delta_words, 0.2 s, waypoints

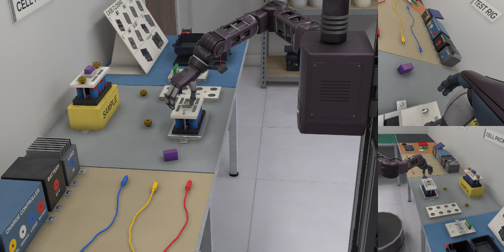R -58 667 1429, -15 99 2, -85 -12 -51, 56, tips 13 5 104, 20 74 105, 6 74 105, -8 33 55, -18 33 50. Base. Camera 1562, -3 46 89, 100 5 0

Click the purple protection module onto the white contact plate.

R left 4 down 1 near 14 tipnear 1 cw 10 tipleft 1 open 1t500500500i500502500m500500500r500500499l500500500 B500500500
